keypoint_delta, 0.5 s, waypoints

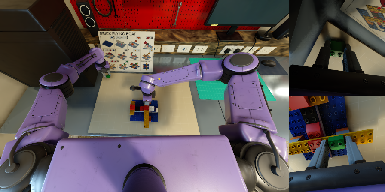R 18 603 270, 0 100 0, 4 0 100, 40. L -313 652 532, 0 100 0, 94 0 34, 30. Base. Head -1 63. Camera 683, 0 89 45, 100 0 0

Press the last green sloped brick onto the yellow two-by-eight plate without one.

R537462502 L547456449472500483526500516 B500500500 E500499
